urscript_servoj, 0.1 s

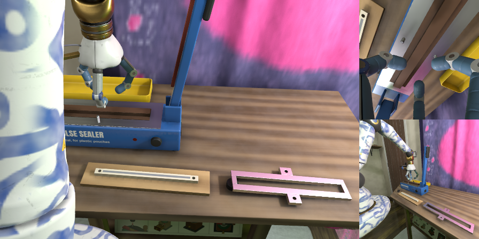R joints 3 20 17 105 -7 56 8, 487 87 117, 1 0 -100, 99 16 1, 41, tips 0 -29 133, 24 14 132, -24 14 132. Torso joints 447. Base. Camera -34 -162 527, 75 12 -65, 18 -98 3
servoj([0.0437, 0.3469, 0.2966, 1.8261, -0.1182, 0.9783, 0.1452])
rq_move(182)
set_thumb([0.000, -0.029, 0.133])
set_index([0.024, 0.014, 0.132])
set_middle([-0.024, 0.014, 0.132])
set_torso([0.447])
set_base([0.000, 0.000, 0.0000])

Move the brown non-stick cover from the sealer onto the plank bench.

servoj([0.0427, 0.3612, 0.2935, 1.8364, -0.1233, 0.9528, 0.1470])
set_index([0.025, 0.014, 0.132])
